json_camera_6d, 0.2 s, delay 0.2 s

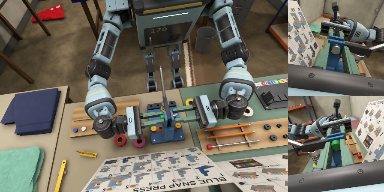R 60 80 561, 98 -17 -5, 12 84 -54, 18. L 120 71 559, -99 15 4, -11 -84 53, 28. Base. Camera 734, -9 -53 -84
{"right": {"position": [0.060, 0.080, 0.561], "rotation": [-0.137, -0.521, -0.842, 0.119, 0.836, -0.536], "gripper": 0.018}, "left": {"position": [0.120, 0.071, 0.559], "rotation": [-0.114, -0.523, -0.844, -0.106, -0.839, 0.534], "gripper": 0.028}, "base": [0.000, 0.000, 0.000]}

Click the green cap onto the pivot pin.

{"right": {"position": [0.059, 0.080, 0.561], "rotation": [-0.136, -0.521, -0.842, 0.123, 0.835, -0.536], "gripper": 0.032}, "left": {"position": [0.120, 0.071, 0.559], "rotation": [-0.114, -0.523, -0.845, -0.105, -0.839, 0.534], "gripper": 0.035}, "base": [0.000, 0.000, 0.001]}
